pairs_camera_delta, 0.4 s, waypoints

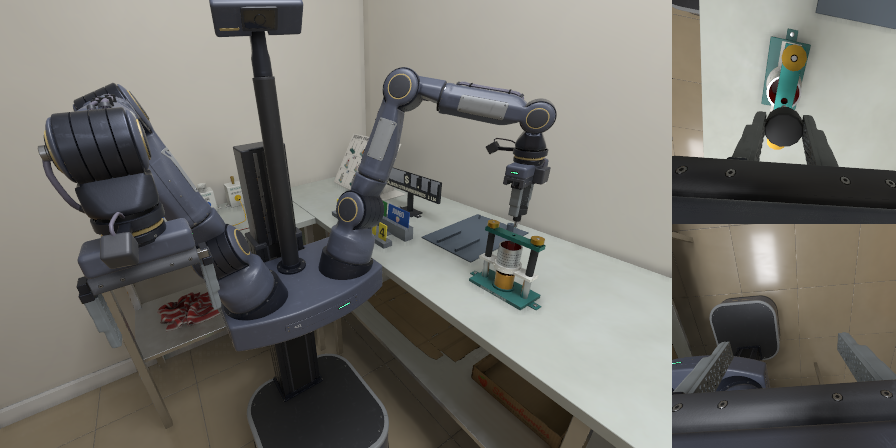R -222 121 415, 6 90 43, -86 27 -44, 110. L 460 -38 793, 6 90 43, 80 -30 51, 36. Base. Camera 588, -6 -90 -43

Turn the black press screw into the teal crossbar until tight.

R: position x=+0 y=+0 z=+0 rotation rx=+0.0 ry=+0.0 rz=+0.0 | L: position x=+1 y=+9 z=+4 rotation rx=-0.1 ry=+0.0 rz=+0.0 grip=-3 | base forward=+0 left=+0 turn_left=+0.0
